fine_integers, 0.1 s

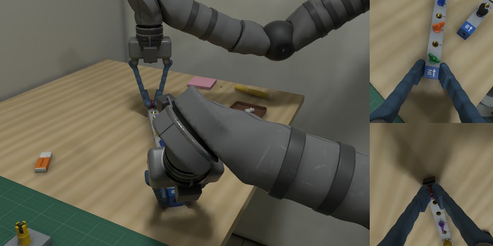R 638 -326 844, 0 0 -100, -100 6 0, 4. L 624 24 820, 2 -59 -81, -100 -4 0, 24. Camera 686 507 1207, -14 -88 -46, -99 15 1
63790,-32559,84356,21493,-22878,-13,412,62406,2427,81989,19017,-18322,6155,2411

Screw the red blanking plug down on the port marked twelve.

63776,-32547,84427,15112,-27518,-22,0,62396,2422,82017,19002,-18334,6153,0
